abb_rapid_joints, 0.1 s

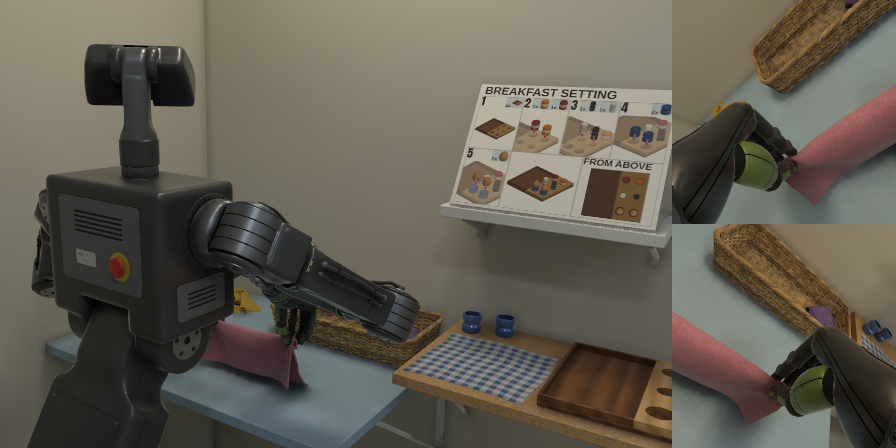R joints 54 27 -84 123 18 -96 86, 396 -36 119, 3 0 -100, 100 2 3, 0, tips 16 34 124, 21 49 125, 3 48 126, -12 47 121, -27 49 109. L joints 20 47 -44 133 16 -86 57, 393 185 115, 2 0 -100, -100 0 -2, 0, tips 15 -35 125, 22 -51 126, 2 -48 126, -13 -47 121, -28 -49 109. Torso joints 473. Base. Camera -708 -872 707, 81 53 -23, 55 -83 2
T_ROB_R: MoveAbsJ [54.5,27.2,-84.1,123.2,18.4,-96.4,86.3], vmax, fine, tool0;
T_ROB_R: g_MoveTo 0.0;
T_ROB_R: Set_thumb [15.6,33.8,124.4];
T_ROB_R: Set_index [21.4,48.7,125.1];
T_ROB_R: Set_middle [3.3,47.8,125.8];
T_ROB_R: Set_ring [-12.0,46.8,121.5];
T_ROB_R: Set_little [-27.2,48.5,109.4];
T_ROB_L: MoveAbsJ [20.0,46.7,-43.7,132.7,16.4,-85.8,57.4], vmax, fine, tool0;
T_ROB_L: g_MoveTo 0.0;
T_ROB_L: Set_thumb [15.3,-34.7,124.6];
T_ROB_L: Set_index [21.8,-50.8,125.8];
T_ROB_L: Set_middle [1.8,-48.5,126.1];
T_ROB_L: Set_ring [-12.7,-47.2,121.3];
T_ROB_L: Set_little [-27.9,-48.8,109.2];
Set_torso [472.9];
Set_base [0.0,0.0,0.0];

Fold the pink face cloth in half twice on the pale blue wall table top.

T_ROB_R: MoveAbsJ [55.2,26.3,-80.7,117.6,27.5,-94.4,82.3], vmax, fine, tool0;
T_ROB_R: Set_thumb [19.2,68.9,107.7];
T_ROB_R: Set_index [18.6,28.9,115.0];
T_ROB_R: Set_middle [4.7,37.7,120.1];
T_ROB_R: Set_ring [-12.0,46.7,121.5];
T_ROB_R: Set_little [-27.1,49.4,109.4];
T_ROB_L: MoveAbsJ [24.1,44.3,-42.9,127.1,24.5,-88.6,54.1], vmax, fine, tool0;
T_ROB_L: Set_thumb [19.5,-71.3,106.6];
T_ROB_L: Set_index [18.6,-28.5,114.4];
T_ROB_L: Set_middle [5.5,-37.8,120.0];
T_ROB_L: Set_ring [-12.7,-46.8,121.3];
T_ROB_L: Set_little [-27.7,-49.6,109.2];
